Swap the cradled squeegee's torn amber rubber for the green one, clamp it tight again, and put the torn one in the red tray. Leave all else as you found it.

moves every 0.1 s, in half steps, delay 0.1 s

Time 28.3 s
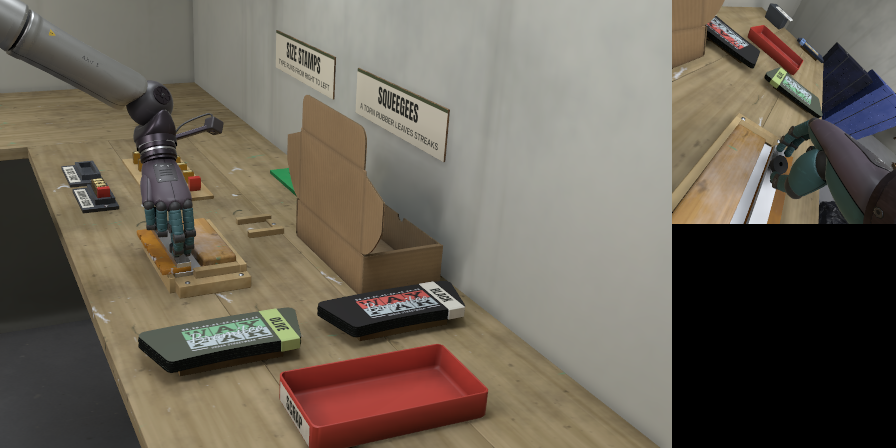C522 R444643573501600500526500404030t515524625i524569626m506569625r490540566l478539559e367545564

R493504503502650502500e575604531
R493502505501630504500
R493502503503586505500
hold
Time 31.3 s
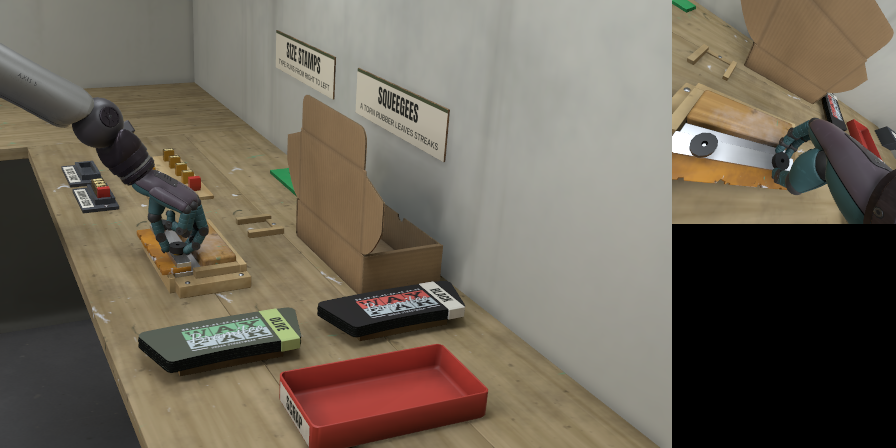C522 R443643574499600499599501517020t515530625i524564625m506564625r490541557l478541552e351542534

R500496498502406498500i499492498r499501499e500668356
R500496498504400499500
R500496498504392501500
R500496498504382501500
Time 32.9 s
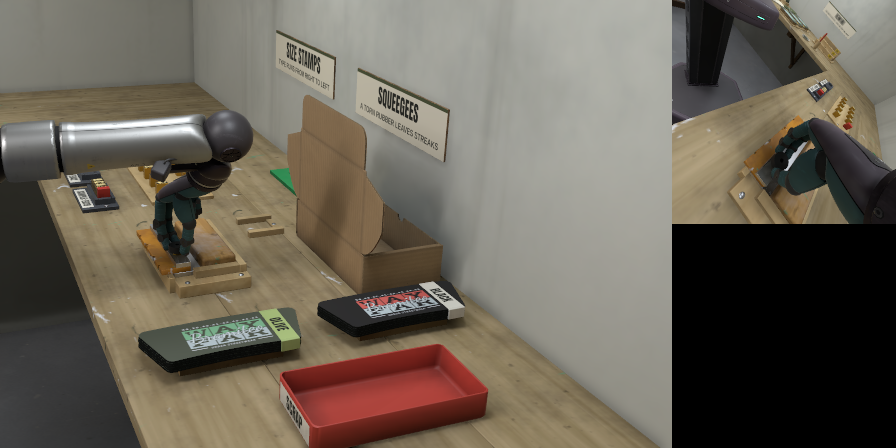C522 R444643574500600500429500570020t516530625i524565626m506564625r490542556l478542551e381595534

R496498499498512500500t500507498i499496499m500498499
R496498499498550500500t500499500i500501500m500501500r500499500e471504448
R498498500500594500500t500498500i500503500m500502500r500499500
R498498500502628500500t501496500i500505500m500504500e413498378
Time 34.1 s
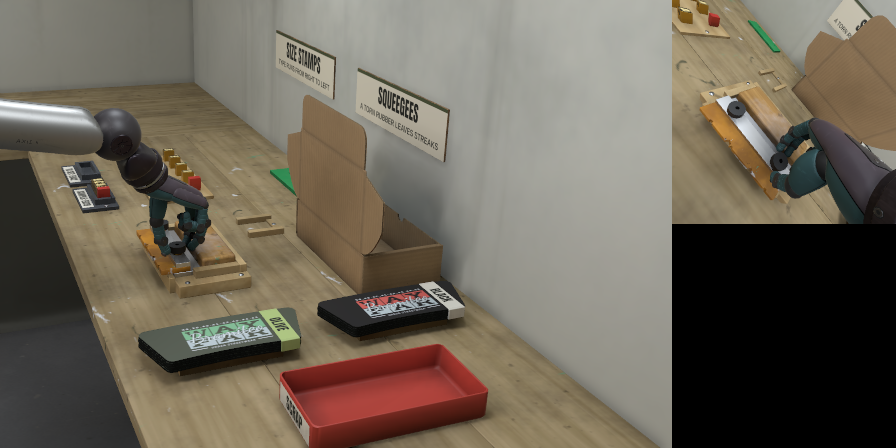C522 R444643574499600499578501562030t515525625i524569626m506569625r490540562l478540556e352573508

R498498502500594498500r500500502e498342643
R498496500502594498500r500500502l501500502
R498492500500594498500r500500502e508396656
R498492500501598496500r500500502e514430638
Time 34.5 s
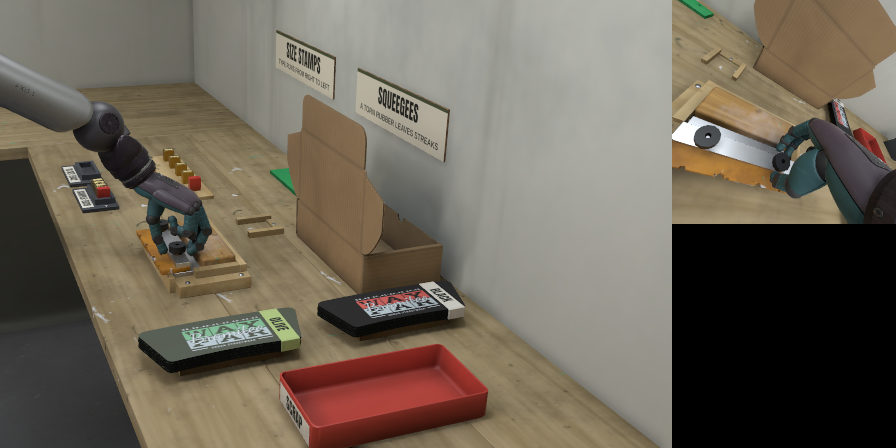C522 R443644574499600500599501513029t515525625i524569626m506569625r490540564l478540558e351546529

R500492498500614498500l500499501
R502494498500630498500
R502494498498642498500e558516595
R498498500498648498500
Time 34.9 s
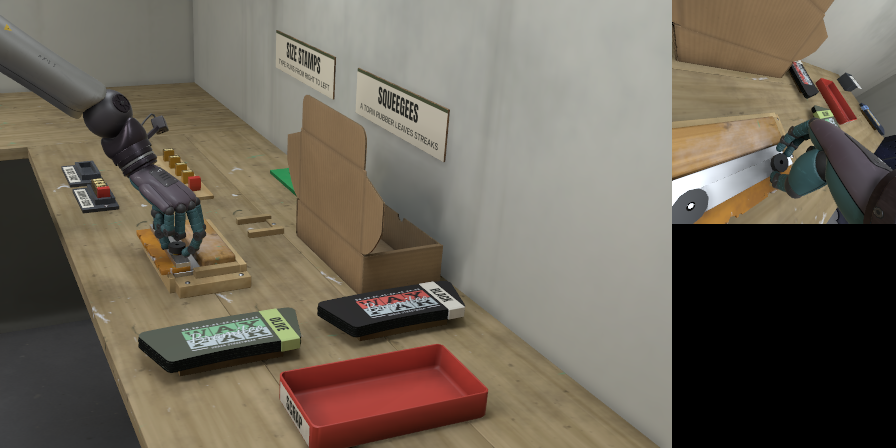C522 R444643574500600501587501450029t515525625i524569626m506569625r490540566l478539559e355537550

R496500501498650500500
R495500503500650500500e584570564
R495500503500648502500t501502499
R493502503502648502500
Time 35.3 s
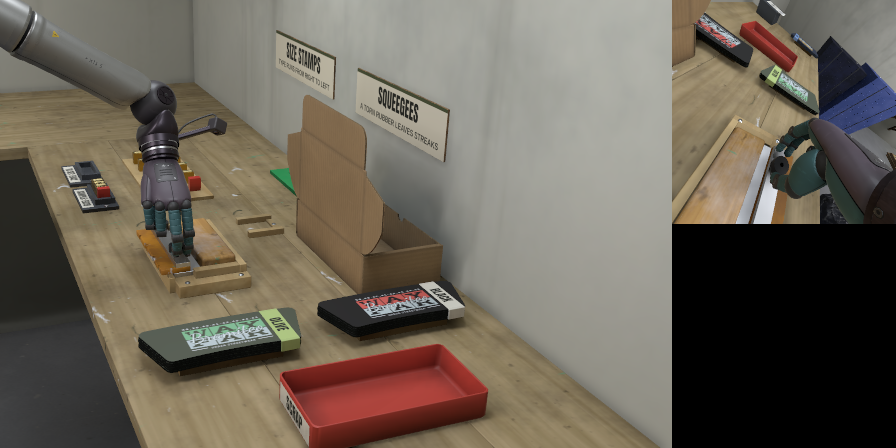C522 R444643573502600500520500402030t515524625i524569626m506569625r490540566l478539559e366544563

R493502503501648504500e576604534
R493504505503638505500
R493504505503598505500
hold
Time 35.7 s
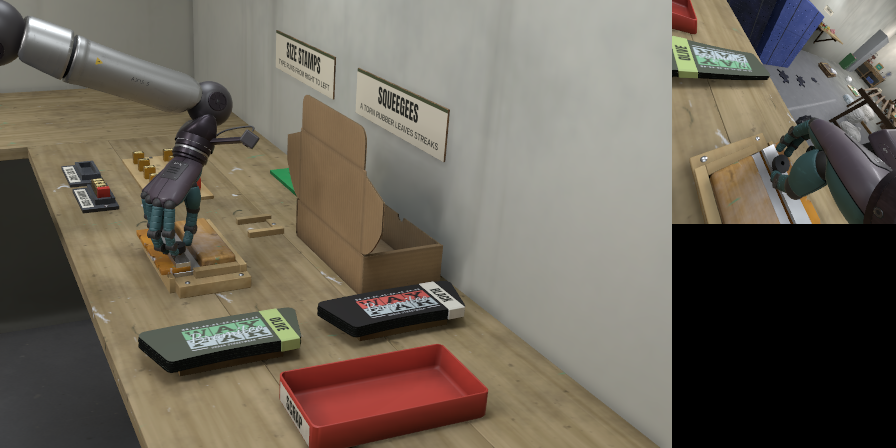C522 R444643574502600499443500418029t515525624i524569626m506569625r490540566l478539559e378559570

R496500501
hold
hold
hold
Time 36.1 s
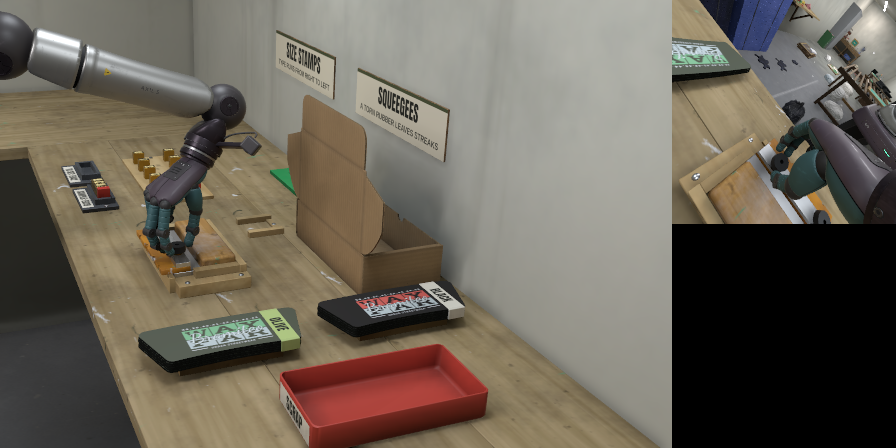C522 R444643574500600500431500427029t515525624i524569626m506569625r490540566l478539559e381564570

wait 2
Ri500497500m500499500
R498500500500498500500t500503501i500494500m500495500
R496500499500494500500i500494500
R496500499500478500500t500504500i499493500m500495500
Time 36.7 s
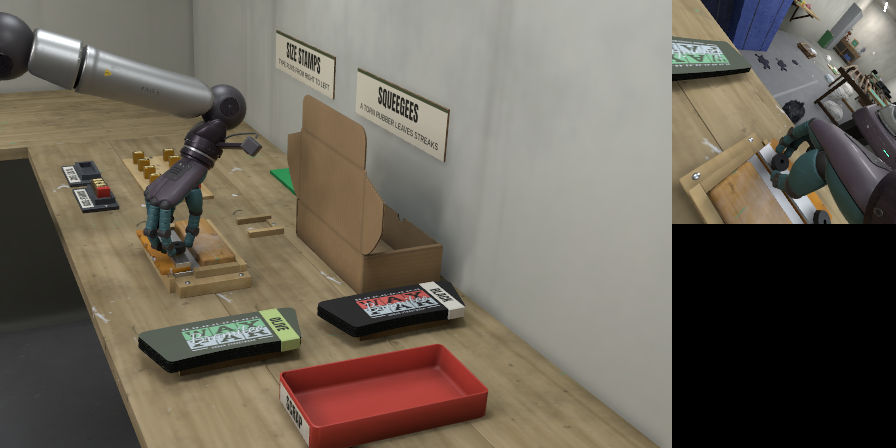C522 R444643574500600500432500427024t515526624i524565626m506566625r490540566l478539559e381564570

R498500500500456500500t500501500i499498500m500495500
R498500500500422500500t500505498i499496498m500498499e469450491
R498500500500390500500t500511497i499494497m500497498r500500498l501501498
R498498500500370500500t501516495i499491497m500495497r500500497e439418470
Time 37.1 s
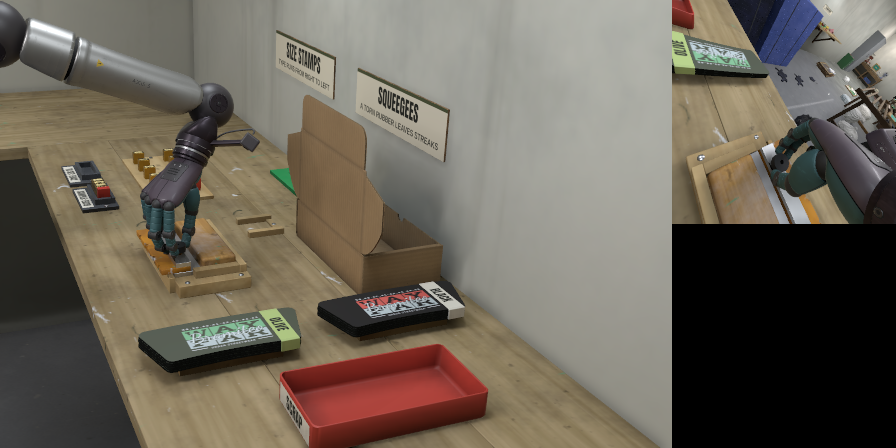C522 R444643574500600500456500410021t515527624i524564626m506564625r490540566l478539559e378559570

R498496500500362500500t500511498i499493499m500497499r500500497l501501497
R498496500498358498500t501512497i499493498m500497499r500500497e425422450
R498498500500358498500t501514497i499492498m500496499r500500497l500500498
R496498499500358500500t501516496m500495498r500500497l500500498
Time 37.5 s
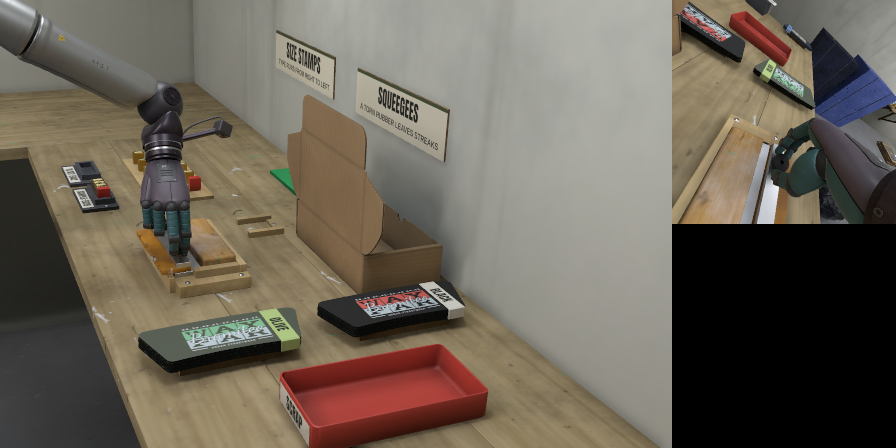C522 R444643574500600500533500406020t515528624i524563626m506563625r490540562l479540556e368546564

R496498499500360500500r500500497l500500498e431456427
R496498499500366500500r500501497l500501498
R496498499500372498500t501515496l500501498
R496500499500384498500e464520389
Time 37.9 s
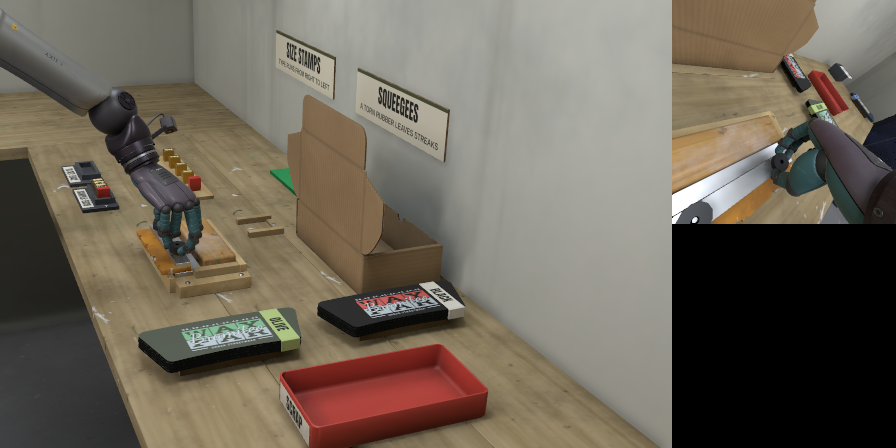C522 R444643574499600500590501457020t515529624i524564626m506563625r490541558l478541553e356538553

R498500500502394498500i498490497r500501498l500501498
R498500500502404498500e483580348
R500498498502408498500
R500498498502408498500t501513496r499501499
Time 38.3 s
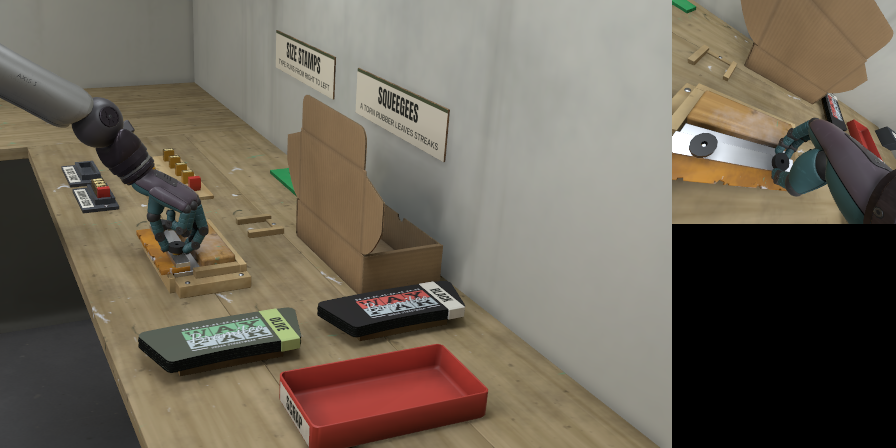C522 R443643574499600499599501517020t515529624i524564626m506564625r490542556l478542551e351543534

R500498498502406498500
R500498498504402501500e513682388
R500496498504392501500
R499496496504382501500
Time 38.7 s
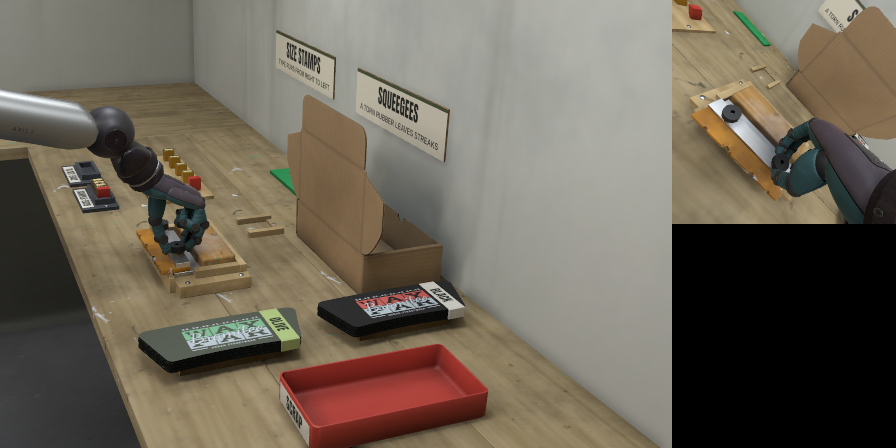C522 R443643574500600498575501566020t515528624i524563626m506563625r489542556l478542551e351566511

R498498498502370500500e571636512
R498498500502364500500
R498498500502358502500
R498498500502358502500e608544611
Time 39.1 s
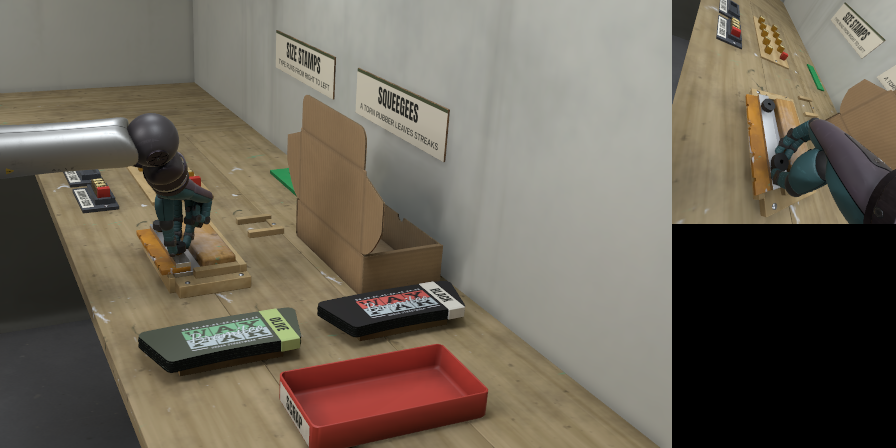C522 R444643574501600499512501599020t516529624i524563626m506563625r489542556l478542551e361590509

R498498500502356502500
R498498500502370502500
R498496500501410504500
hold
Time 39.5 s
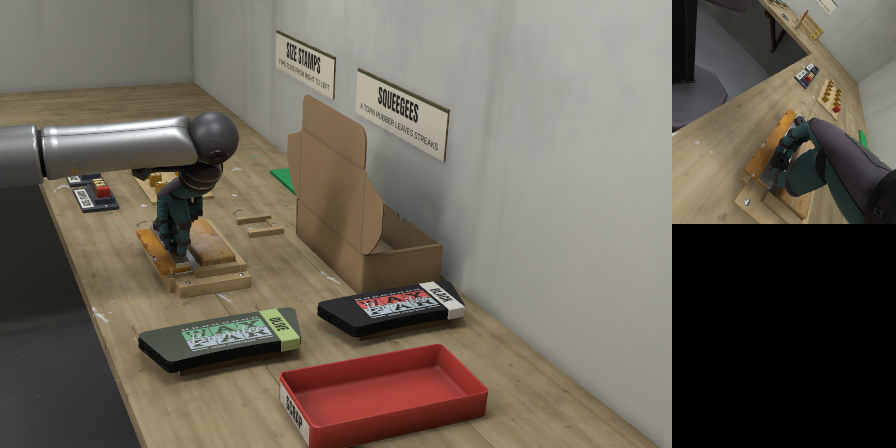C522 R444643574502600500439501579020t516529624i524564626m506563625r489542556l478542551e377595527

hold
hold
hold
R496498499498502500500t499512497i499491498m500496499
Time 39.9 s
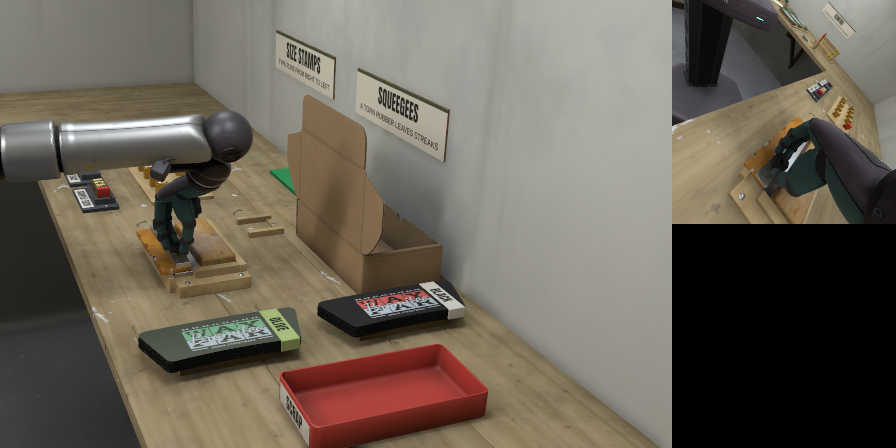C522 R444643574500600501429500571020t516529624i524564626m506563625r489542556l478542551e381595534

R498498500498512500500t500506499i499496499m500498499
R498498500500550500500t500499500i500501500m500501500e471508448
R498498500500594500500t501498500i500503500m500502500
R498498500500628498500t501496500i500504500m500504500
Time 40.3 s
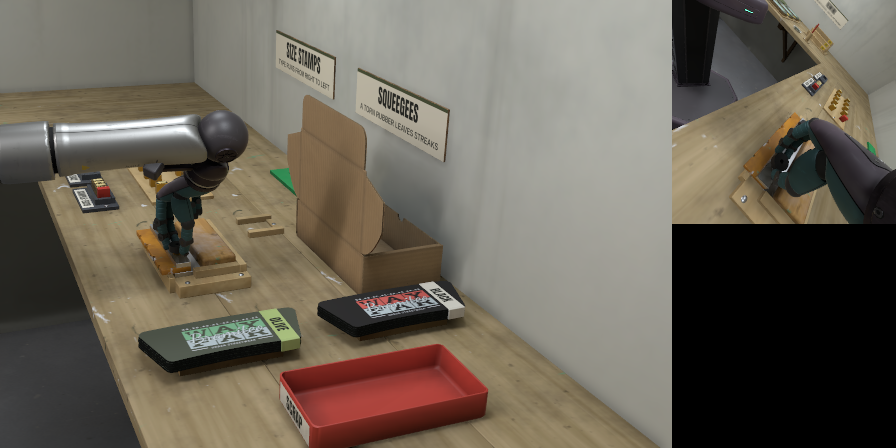C522 R444643574500600499441501581023t515527624i524565626m506565625r489542556l478542551e380595532

R496496499502642498500e395480374
R496496501502648498500t500499500
R496496501504646499500e396434417
R495498503504638499500i500502500r500500501l500500501
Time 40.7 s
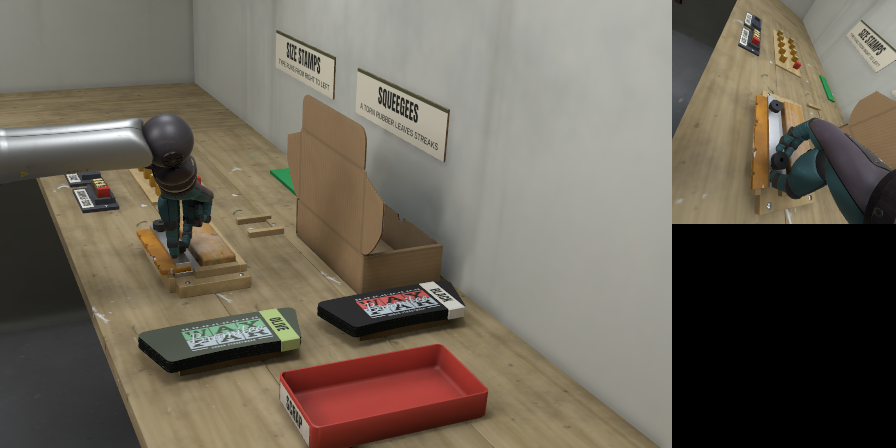C522 R444643573500600498516502599029t516525624i524568626m506568625r489542556l478542551e365592512

R495498503505628497500r500500503l501498503e431376488
R495500503503616497500i499501499r500499504l500499503
R495500503503606497500t499500500i499499499r500498506l501498505
R497500503502598498500r500500504l500499503
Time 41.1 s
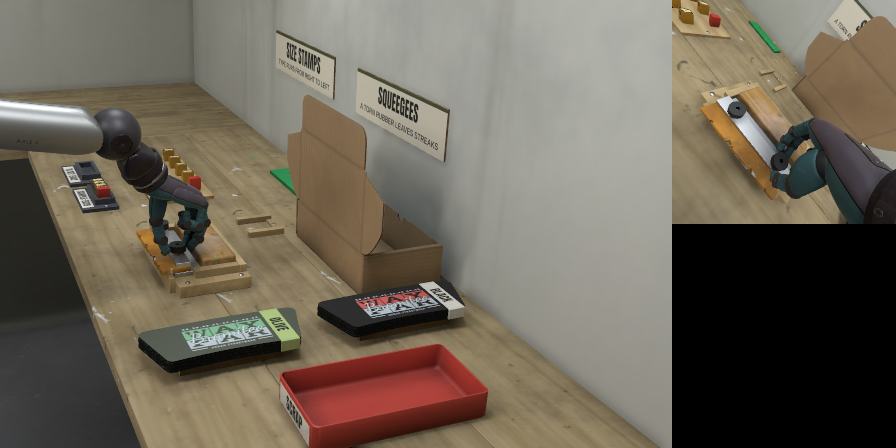C522 R444643574499600499578501563029t516525624i524570626m506568625r490542559l478540554e352573508

R498498502502594498500r500501504e497342641
R498496500500592498500m500501500r500500502l501500502
R498494500500592498500r500500502l501500502e509398652
R500492500500596498500
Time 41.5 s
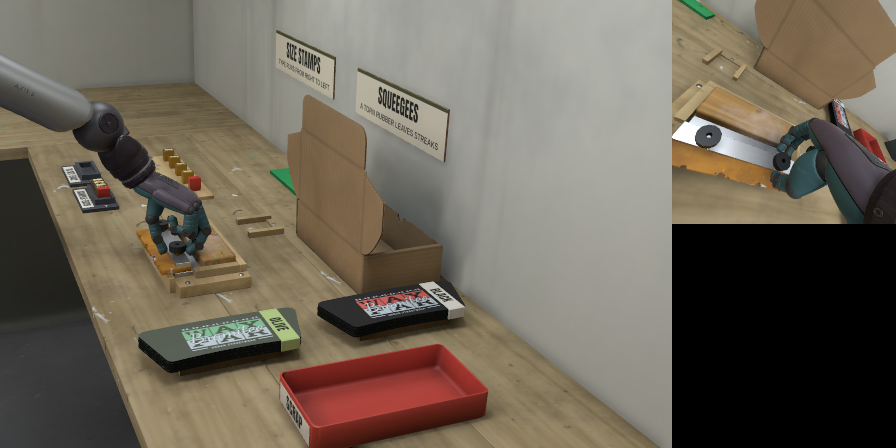C522 R443644574499600499599501514029t515525624i524569625m506569625r490541564l478539558e351546528

R500492498500612498500r500499501l500500502e526462619
R500494498500630498500e541490608
R500494498498642498500r500499501
R500496500498648498500e571536586
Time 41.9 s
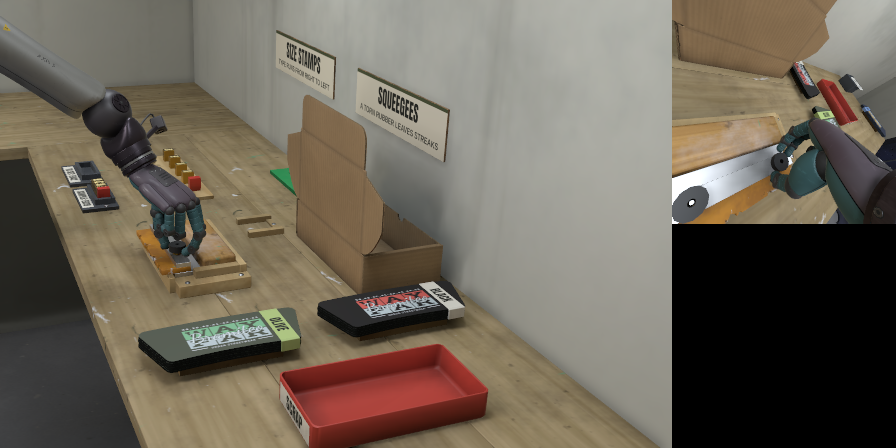C522 R444643574499600501588501452029t515525624i524569625m506569625r490540565l478539560e354537549

R498498502498648500500
R495500503500650502500e584570564
R493502503500650502500
R493504503502650502500t501501500e582594547
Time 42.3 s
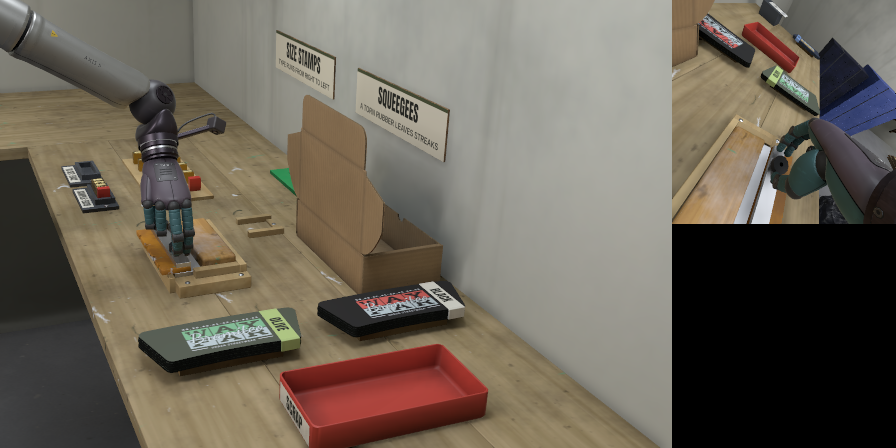C522 R444642573502600501522500402030t514524624i524569625m506569625r490540566l478539560e366544563

R493504503501648504500
R493502503501640504500
R493502505501600504500
R495502503502556502500
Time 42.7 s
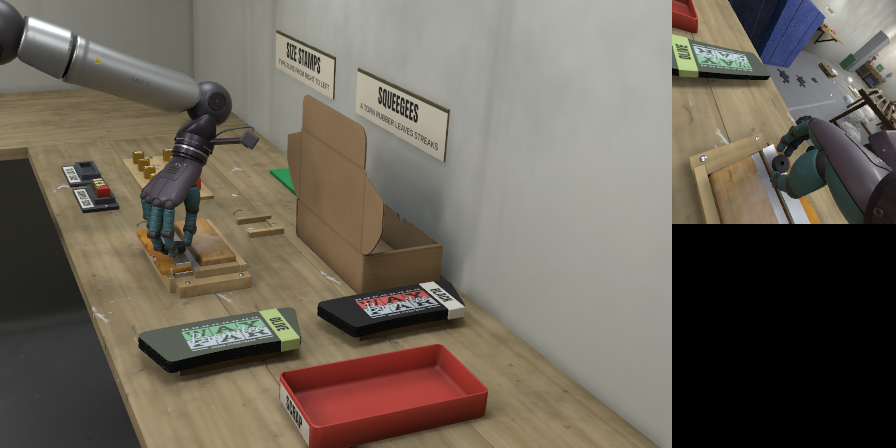C522 R444643573501600500443500418029t515525625i524569625m506569625r490540566l478539560e378559570

hold
hold
hold
hold
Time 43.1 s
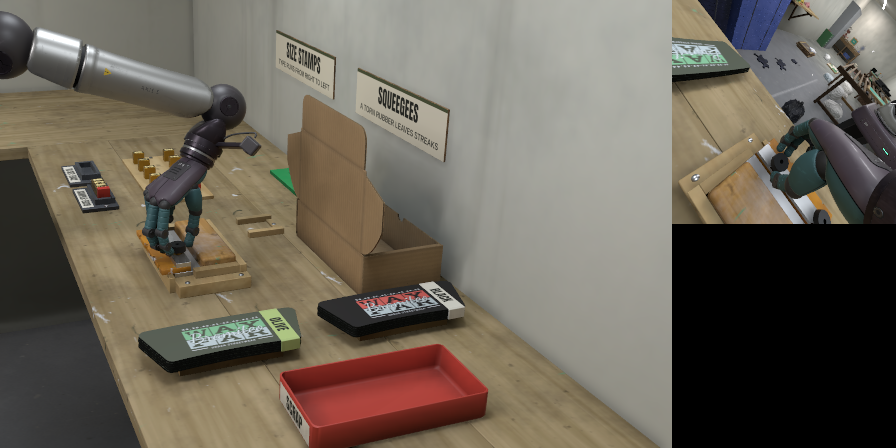C522 R444643574501600500431500428029t515525625i524569625m506569625r490540566l478539560e381564571

R498498500
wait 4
R498500500
hold
hold
R498498500500498500500t500505500i500496500m500495500
R498498500500492502500
R498498500500476502500t500505500i500496500m500495500
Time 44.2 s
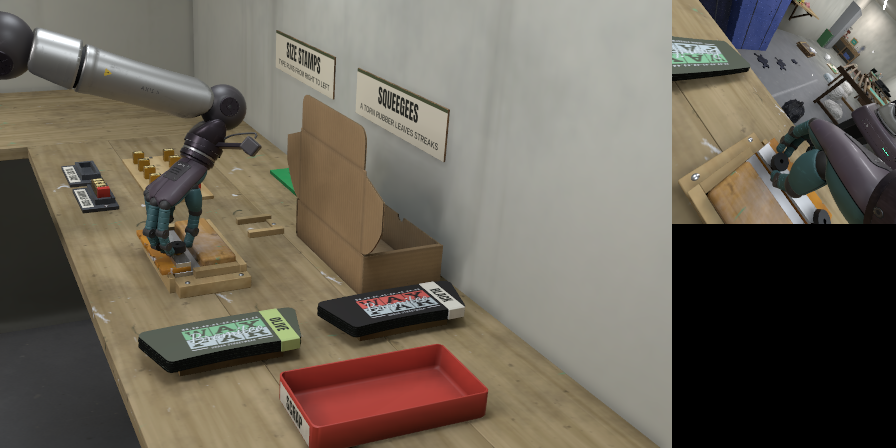C522 R444643574500600500431500427025t515527625i524567625m506567625r490540566l478539560e381564571

R496500499500456500500t500500499m500495500
R496500499500422500500t500504499m500499500
R498498498500392500500t500509498i499496499m500497499r500500498l501500498e452426485
R498498500500370500500t501515496i499494498m500496497r500500497
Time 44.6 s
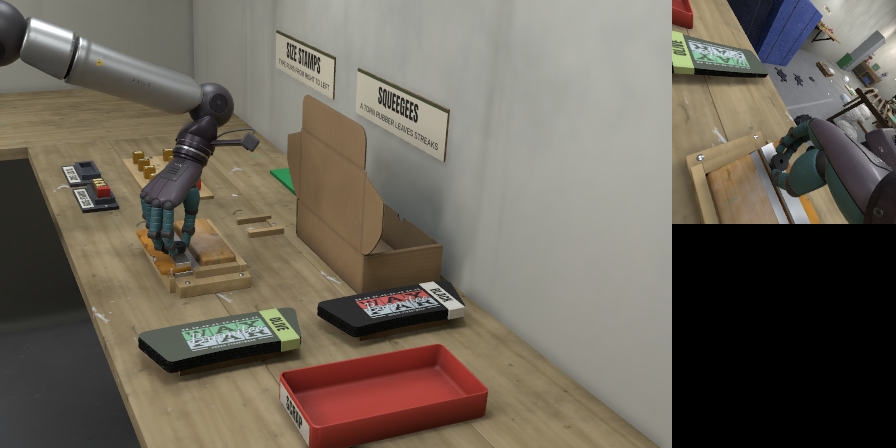C522 R443643574500600500456500410022t516528624i524566625m506564626r490540566l478539560e378559571

R498498500500360500500t501515496i499493498m500495497l501500497e431416460
R498498500500358500500t501515496m500494498r500500497
R498498500500358500500r500500497l501500497
R498496500500358498500r500500497e424442436
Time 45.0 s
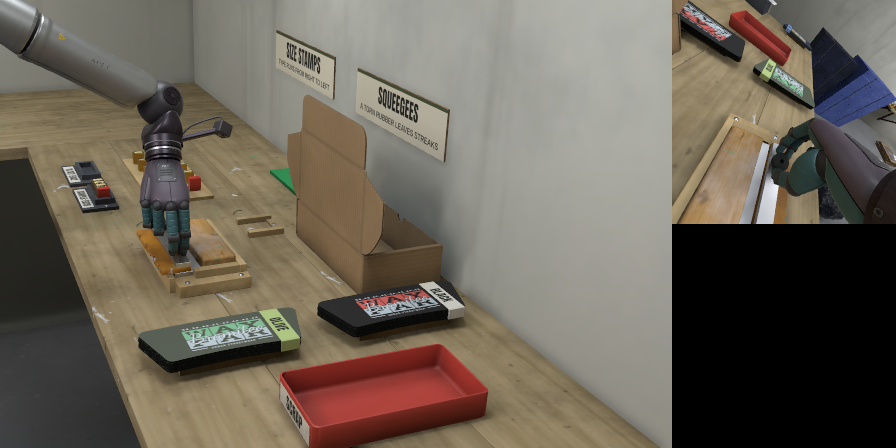C522 R443643574499600500532500405020t515529624i523565625m506563625r490540562l479539557e367545565

R498498500500360498500r500500497l500500498
R498498502502366498500r500501497l500500498
R498498502502372500500e451492409
R498498502502382500500i499493498r500501498l500501498e466518388
